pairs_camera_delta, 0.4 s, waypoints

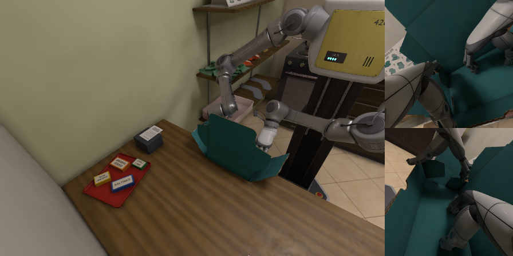R 191 136 954, 6 78 62, 44 54 -72, 68, tips 12 8 134, 25 92 135, 6 92 135, -11 93 131. L 320 132 889, 2 81 58, 51 -51 69, 104, tips 6 36 119, 25 -142 112, 6 -143 112, -11 -143 108. Base. Camera 1599, -7 -77 -63

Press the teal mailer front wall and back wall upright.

R: position x=+0 y=+7 z=+8 rotation rx=-0.4 ry=+0.2 rz=-0.7 grip=-2 thumb thumb_x=+0 thumb_y=+2 thumb_z=+0 index index_x=+0 index_y=-1 index_z=+0 middle middle_x=+0 middle_y=+0 middle_z=+0 ring ring_x=+0 ring_y=+0 ring_z=+0 | L: position x=-1 y=+4 z=+1 rotation rx=+0.8 ry=+0.2 rz=-0.5 thumb thumb_x=+1 thumb_y=-11 thumb_z=+7 index index_x=+0 index_y=+0 index_z=+0 middle middle_x=+1 middle_y=+6 middle_z=+4 ring ring_x=+0 ring_y=-1 ring_z=+0 | base forward=+0 left=+0 turn_left=+0.0
